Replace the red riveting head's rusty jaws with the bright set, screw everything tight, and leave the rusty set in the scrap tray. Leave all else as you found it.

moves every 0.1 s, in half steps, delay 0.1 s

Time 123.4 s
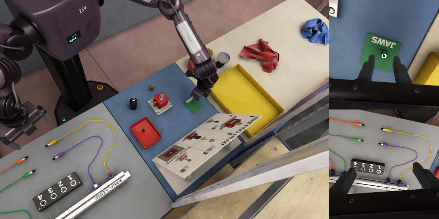C564 R420693316500600500562500579110e355614356 L579756390500600500565500576035e532662445

L497536505
L498532503
L498518503
hold
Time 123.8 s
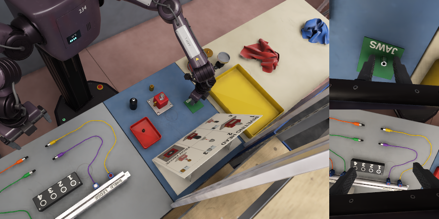C564 R420693316500600500562500579110e355614356 L579764390500600500565500576035e532667444

hold
hold
hold
L498498503500500500465
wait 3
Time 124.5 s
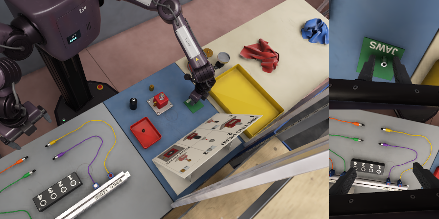C564 R420693316500600500562500579110e355614356 L579764390500600500565500576026e532667444

hold
hold
L498490503
L498472503
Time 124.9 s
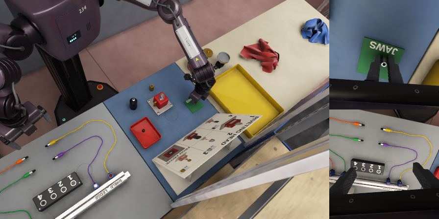C564 R420693316500600500562500579110e355614356 L579763390500600500565500576014e532667444

L498446503
L497422505
L491404504
L478398501
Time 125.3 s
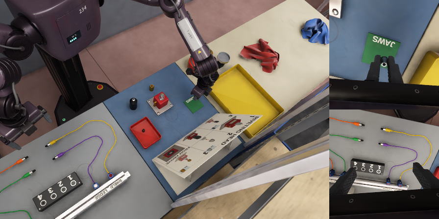C564 R420693316500600500562500579110e355614356 L578750390500600500565500576014e533660447

L456406500
L430424497e496442528
L412446495e494446526
L399470495e492458521
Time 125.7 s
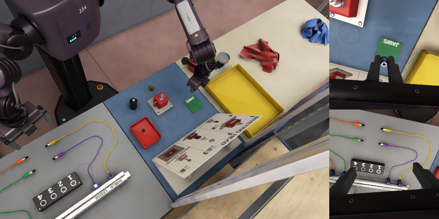C564 R420693316500600500562500579110e355614356 L567731389501600500565500576014e533647453

L391488492e494474515
L391498492e496486507
L403502492
L418504494
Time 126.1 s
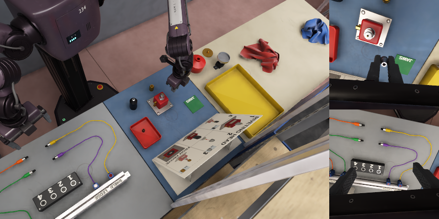C564 R420693316500600500562500579110e355614356 L544729387501600500565499576014e532640458

L444510497
L469520501
L487520502
hold
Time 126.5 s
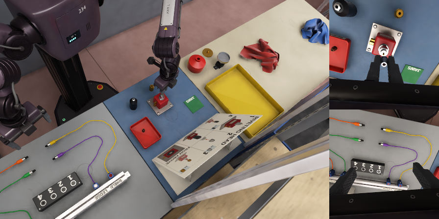C564 R420693316500600500562500579110e355614356 L533732385500600500565500576014e532641457

hold
hold
L501508503
L501518503
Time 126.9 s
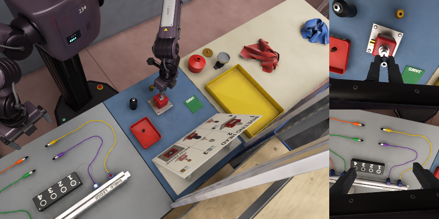C564 R420693316500600500562500579110e355614356 L533733385500600500565500576014e532642457

L501520503
L502518501
L501516503
L500514504
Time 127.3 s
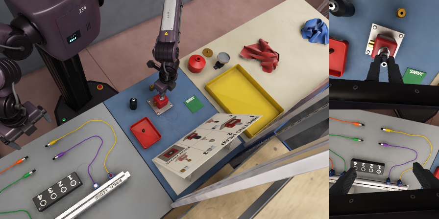C564 R420694316500600500562500579110e355614356 L533737385500600501565500576014e533644456

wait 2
L499500502
hold
L499500502500500500526
hold
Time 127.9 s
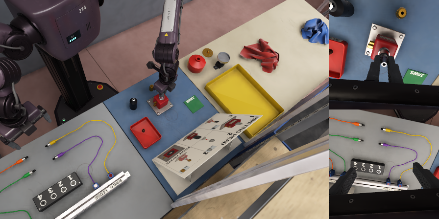C564 R420693316500600500562500579110e355614356 L533739385500600500565500576014e533645456

hold
hold
hold
hold
hold
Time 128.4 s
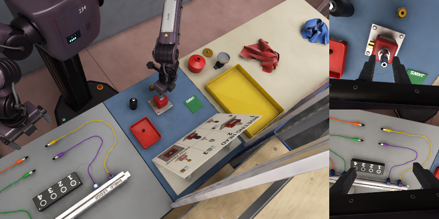C564 R420694316500600500562500579110e355614356 L533739385500600500565500576039e533645456

hold
L500496504
L500480504500502500500
L500462504500504500500
L493452517498506499500e494470515
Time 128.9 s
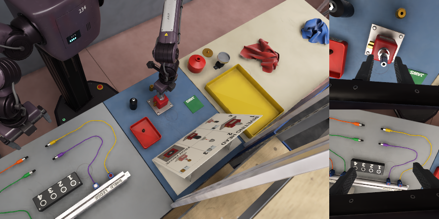C564 R420694316500600500562500579110e355614356 L533737385500600501566500575040e533645456

L483454534500506500500
L469474561500506500500
L457502582500506500500
L460536581500506500500
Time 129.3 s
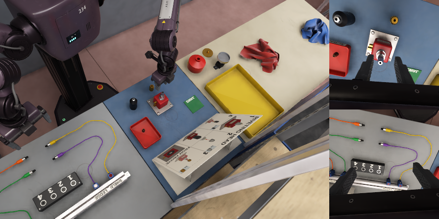C564 R420694316500600500562500579110e355614356 L529729392500600500569500572040e533639464

L468564567e515528539
L480584542501504503500e512534511
L490590517502506501500
L497572505500506500500
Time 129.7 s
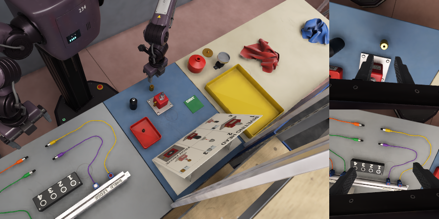C564 R420693317500600500562500579110e355614356 L522741406500600500572500570040e536645473

L498546503
L498520503498502499500
L498504503
hold
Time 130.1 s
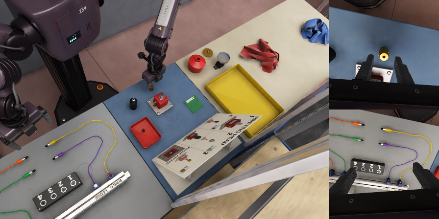C564 R420694316500600500562500579110e355614356 L522753407500600500574500567040e538651471

hold
hold
hold
L502500501
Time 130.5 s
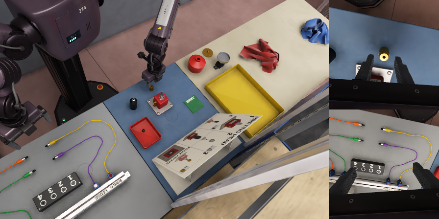C564 R420693316500600500562500579110e355614356 L522753407500600500574500567040e538651471

hold
hold
hold
L499522502
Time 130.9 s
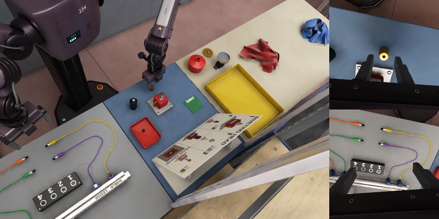C564 R420693316500600500562500579110e355614356 L522753407500600500574500567040e538651471

L500544500
L501550503
L501542503e502520485
L499524502500500500500e499508486
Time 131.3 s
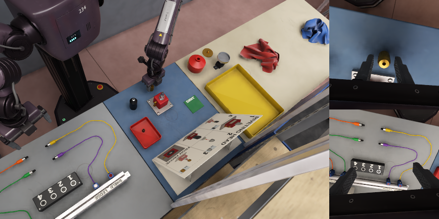C564 R420693316500600500562500579110e355614356 L522762406500600500574500567040e539655469

L499506502
hold
hold
L499500502500500500460
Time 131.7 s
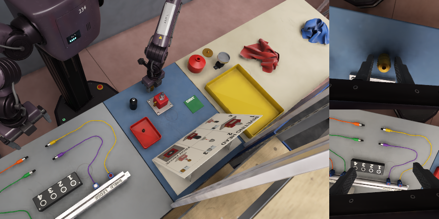C564 R420693316500600500562500579110e355614356 L522764406500600500574500567040e538656468

L499500502
hold
hold
hold
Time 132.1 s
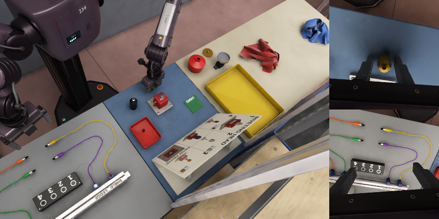C564 R420693316500600500562500579110e355614356 L522764406500600500574500567034e538656467

hold
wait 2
L501496503
L501480503
L499460502
